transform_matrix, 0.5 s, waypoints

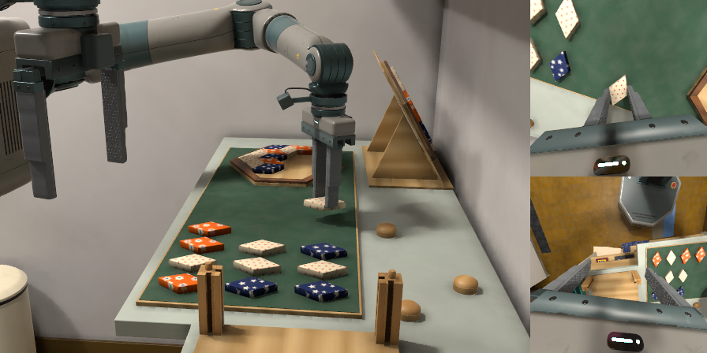R 475 -217 264, 0 0 -100, 0 100 0, 128. L 621 319 60, 0 0 -100, -70 72 0, 40. Base. Camera 940 -812 500, -35 88 -32, 93 37 0
right matrix: -1.000 0.000 -0.003 0.475 0.000 1.000 0.001 -0.217 0.003 0.001 -1.000 0.264; gripper: 0.128
left matrix: -0.715 -0.699 0.001 0.621 -0.699 0.715 0.002 0.319 -0.002 0.001 -1.000 0.060; gripper: 0.040
base: 0.000 0.000 0.000

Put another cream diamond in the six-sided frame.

right matrix: -1.000 0.000 -0.004 0.474 0.000 1.000 0.000 -0.217 0.004 0.000 -1.000 0.263
left matrix: -0.187 -0.982 -0.001 0.550 -0.982 0.187 0.002 0.436 -0.001 0.002 -1.000 0.069; gripper: 0.030
